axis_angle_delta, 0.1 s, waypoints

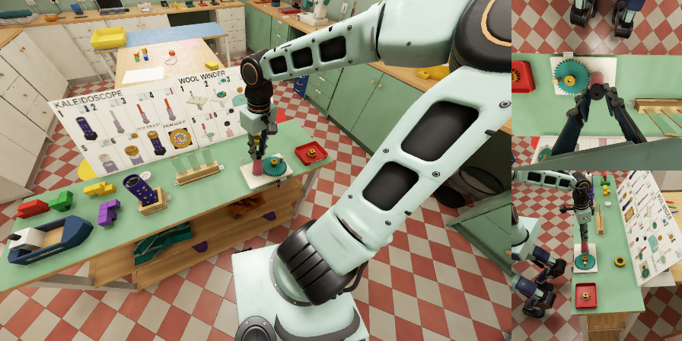R 406 26 900, 1 0 -100, -48 88 0, 28. Camera -7 120 1352, 59 -12 -80, -20 -98 0

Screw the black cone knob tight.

position: 0.0 0.0 0.0; rotation: 0.00 0.00 -1.00 36.4; gripper: 2.3
